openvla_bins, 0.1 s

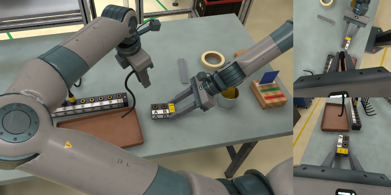R 97 47 958, -70 48 53, -8 -79 61, 50. L -9 -54 809, 22 48 85, 57 65 -51, 20. Camera 811, -1 -61 -79

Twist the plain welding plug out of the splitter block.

127 128 128 128 129 127 149 122 130 127 135 127 117 1
